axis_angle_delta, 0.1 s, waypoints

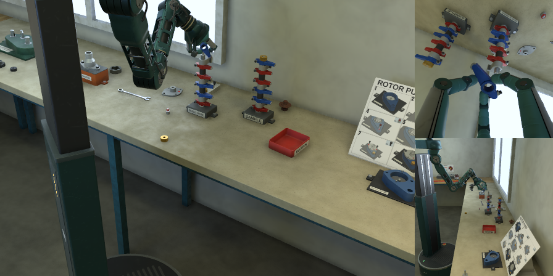R 482 305 322, 54 41 -74, -47 87 13, 30, tips 0 -22 150, 21 12 151, -20 11 150. Base. Camera -299 -1302 1037, 38 76 -53, 90 -43 2

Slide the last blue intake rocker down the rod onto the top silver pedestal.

position: 1.3 3.8 0.9; rotation: -0.71 0.32 0.63 24.5; gripper: 1.5; thumb: 0.0 0.1 -0.1; index: -1.4 -0.5 -0.6; middle: 1.2 0.1 -0.4
base: 0.0 0.0 0.0
